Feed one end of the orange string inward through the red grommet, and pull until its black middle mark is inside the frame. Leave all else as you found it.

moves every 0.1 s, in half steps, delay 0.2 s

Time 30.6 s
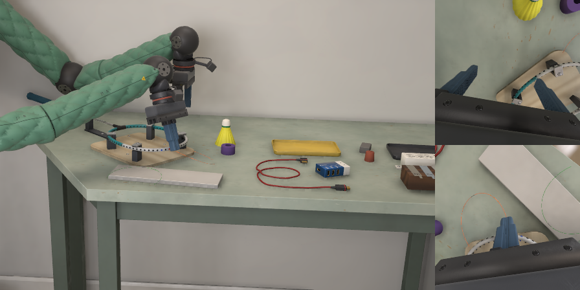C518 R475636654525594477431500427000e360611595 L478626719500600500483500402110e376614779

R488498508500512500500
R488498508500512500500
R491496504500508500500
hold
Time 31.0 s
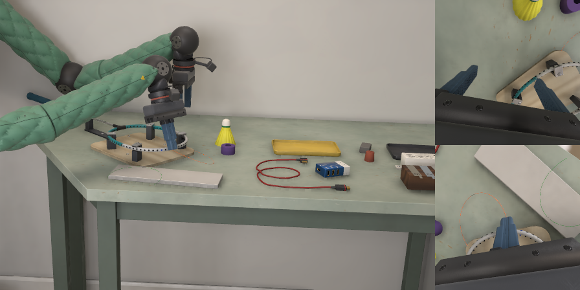C518 R473636656523594475426500433000e360612597 L478626719500600500483500402110e376614779

hold
R497496499500500500513
hold
hold
hold
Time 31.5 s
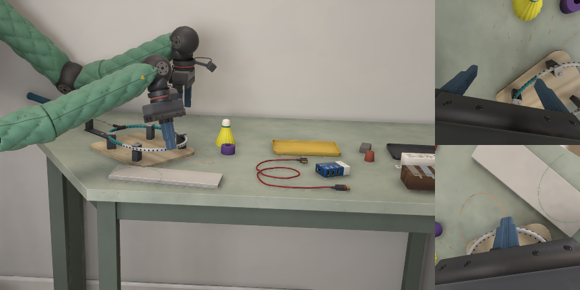C518 R473636656522594474425500434001e360612598 L478626719500600500483500402110e376614779

hold
R497494499
R497490499
R498484501
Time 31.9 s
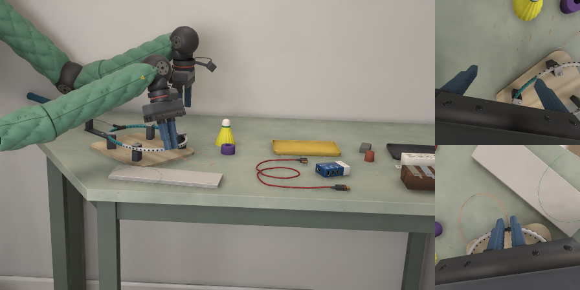C518 R473636656522594474425500434013e360612598 L478626719500600500483500402110e376614779

R496482502504502503500
R489484510513508509500
R484490517521516516500
R481496525528520522500
